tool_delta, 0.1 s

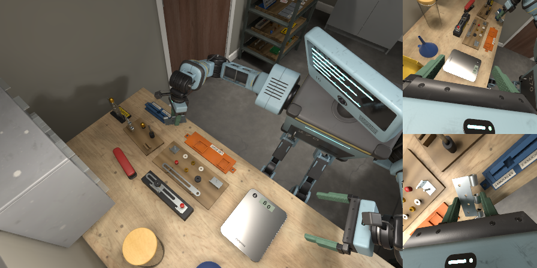R -116 851 632, -19 97 -15, -35 7 93, 46. L 300 614 145, -67 64 37, 49 0 87, 110. Base. Camera 917, 0 84 54, 100 0 0

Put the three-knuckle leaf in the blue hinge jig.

R504511492506517494490 L500500500 B500500500
